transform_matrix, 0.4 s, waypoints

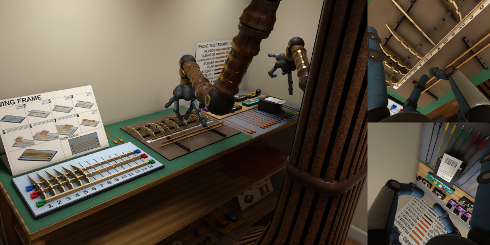R 518 -623 1008, 49 -42 -76, 42 88 -22, 37, tips 0 -29 163, 146 0 157, 0 28 163, -146 0 158. L 617 60 857, 0 2 -100, 0 -100 -2, 10, tips 0 15 179, 145 0 159, 0 -15 179, -146 0 157. Base. Camera -478 1077 1483, 67 -62 -40, -66 -75 5
right matrix: -0.765 0.419 0.489 0.518 0.215 0.882 -0.420 -0.623 -0.607 -0.217 -0.765 1.008; gripper: 0.037; thumb: 0.000 -0.029 0.163; index: 0.146 0.000 0.157; middle: 0.000 0.028 0.163; ring: -0.146 0.000 0.158
left matrix: 1.000 -0.001 -0.003 0.617 -0.001 -1.000 0.021 0.060 -0.003 -0.021 -1.000 0.857; gripper: 0.010; thumb: 0.000 0.015 0.179; index: 0.145 0.000 0.159; middle: 0.000 -0.015 0.179; ring: -0.146 0.000 0.157
base: 0.000 0.000 0.000

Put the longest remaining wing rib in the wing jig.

right matrix: -0.765 0.419 0.489 0.519 0.214 0.882 -0.421 -0.623 -0.608 -0.217 -0.764 1.008
left matrix: 1.000 0.000 0.020 0.690 -0.001 -0.999 0.034 -0.002 0.020 -0.034 -0.999 0.855; thumb: 0.000 0.014 0.179; index: 0.146 0.000 0.158; middle: 0.000 -0.014 0.178; ring: -0.146 0.000 0.158
base: 0.000 -0.001 0.000
